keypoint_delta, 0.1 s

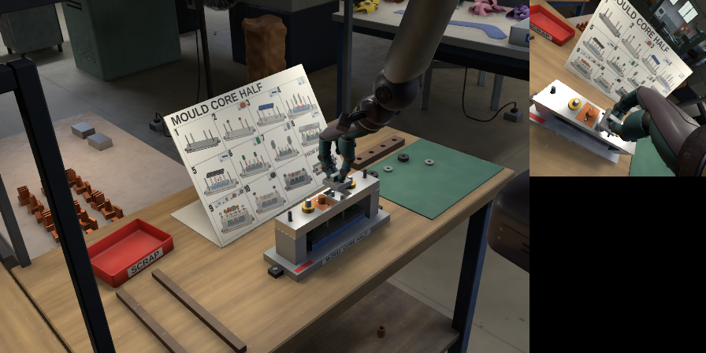R 117 549 946, -1 100 1, -67 -1 74, 8, tips 15 35 124, 23 59 125, 6 58 126, -10 43 55, -22 42 51. Base. Camera 702, -3 50 86, 100 6 0

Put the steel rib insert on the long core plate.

R501509499494501506506501494t501513496i499495498m499493497r500499500l500500500 B500500500
